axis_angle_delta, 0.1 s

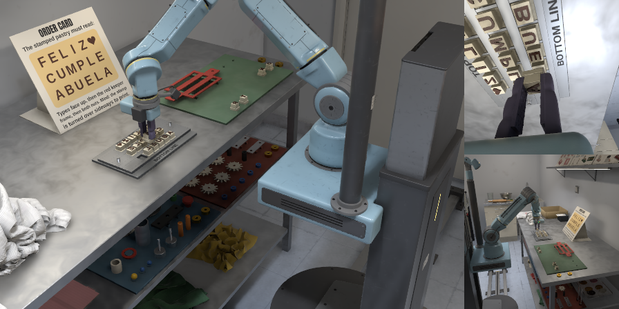R 467 285 924, -1 -1 -100, -100 0 1, 17. Base. Camera -457 1304 1739, 46 -70 -55, -84 -54 -1

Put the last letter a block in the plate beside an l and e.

position: -0.3 2.8 -0.2; rotation: 0.82 -0.54 0.17 0.2; gripper: 1.0
